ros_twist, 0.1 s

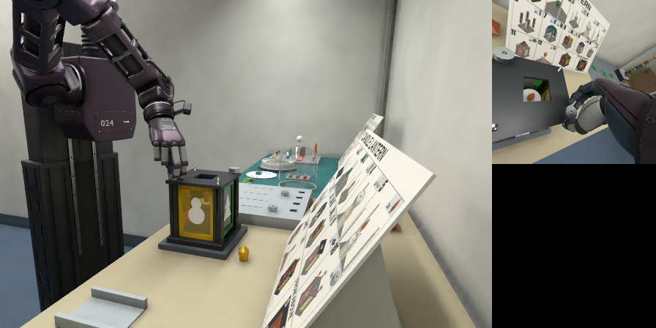R 439 -97 135, -2 1 -100, 89 -46 -2, 25, tips 11 20 105, 20 59 105, 5 58 105, -8 36 47, -19 35 43. Base. Camera 900 -563 287, -51 84 -20, 85 52 2

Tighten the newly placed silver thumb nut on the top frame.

twist: {linear: {x: 0.005, y: 0.002, z: 0.002}, angular: {x: 0.09, y: -0.08, z: 1.89}}
gripper: {position: 0.025}
thumb: {thumb_x: 0.000, thumb_y: 0.000, thumb_z: 0.000}
index: {index_x: 0.000, index_y: 0.000, index_z: 0.000}
middle: {middle_x: 0.000, middle_y: 0.000, middle_z: 0.000}
ring: {ring_x: 0.000, ring_y: 0.000, ring_z: 0.000}
little: {little_x: 0.000, little_y: 0.000, little_z: 0.000}
cmd_vel: {linear: {x: 0.000, y: 0.000}, angular: {z: 0.00}}
